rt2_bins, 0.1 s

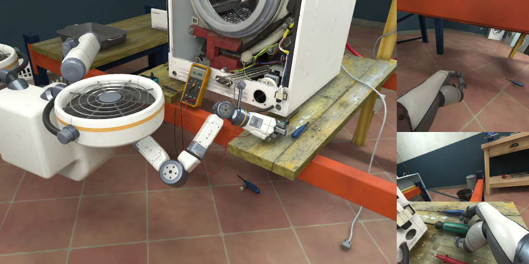R 309 -649 580, 74 -23 -63, -20 -97 12, 40, tips 15 19 124, 24 75 125, 6 75 125, -10 40 66, -21 39 59. L 298 71 256, 26 -67 -70, -95 -29 -9, 0, tips 33 -78 94, 28 -110 122, 6 -40 64, -10 -38 59, -22 -38 55. Camera -779 -915 1238, 75 39 -53, 47 -88 1

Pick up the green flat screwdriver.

0 129 128 128 128 128 128 173 128 128 128 128 128 128 128 128 128 128 128 128 128 128 128 128 128 128 128 128 128 255 128 128 128 128 128 128 128 128 128 128 128 128 128 128 128
